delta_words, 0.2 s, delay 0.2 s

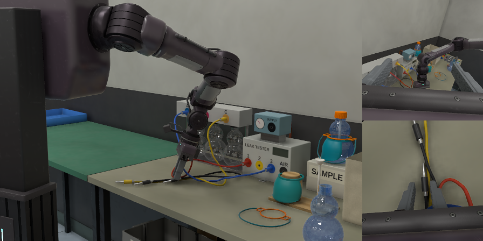R -16 491 1604, -34 94 -4, -11 0 99, 26. L -281 44 1779, 95 7 -32, -30 -13 -94, 110. Base. Camera 522, 0 18 98, 100 0 0

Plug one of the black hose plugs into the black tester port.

R right 1 down 5 near 15 tipaway 0 L right 0 tipaway 0
